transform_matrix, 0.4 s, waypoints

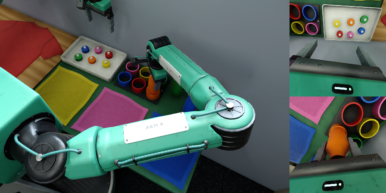R 541 -246 114, -1 1 -100, 63 77 1, 56. L 574 61 254, 0 0 -100, 0 100 0, 110. Base. Camera 76 -476 841, 44 26 -86, 56 -83 4
right matrix: -0.774 0.633 -0.006 0.541 0.633 0.774 0.014 -0.246 0.013 0.007 -1.000 0.114; gripper: 0.056
left matrix: -1.000 -0.001 -0.003 0.574 -0.001 1.000 0.001 0.061 0.003 0.001 -1.000 0.254; gripper: 0.110
base: 0.000 0.000 0.000

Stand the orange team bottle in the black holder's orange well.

right matrix: -0.774 0.633 -0.005 0.541 0.633 0.774 0.014 -0.246 0.013 0.007 -1.000 0.103; gripper: 0.052
left matrix: -1.000 -0.001 -0.002 0.574 -0.001 1.000 0.000 0.061 0.002 0.000 -1.000 0.254
